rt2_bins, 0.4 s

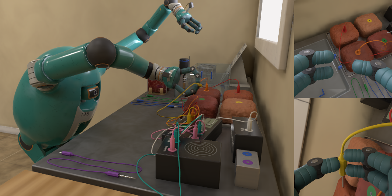R 674 -54 152, 97 -16 -18, -23 -31 -92, 4, tips 0 -12 130, 12 8 131, -12 10 131. L 598 289 348, 66 -35 -67, -47 -88 0, 22, tips 0 20 130, 12 -19 131, -12 -20 131. Base. Camera 803 -980 346, -34 91 -26, 94 34 -1

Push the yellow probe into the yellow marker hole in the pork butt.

0 154 139 139 43 134 161 255 128 128 128 128 128 128 128 128 128 128 128 128 128 128 128 211 128 128 128 128 128 128 128 128 128 128 128 128
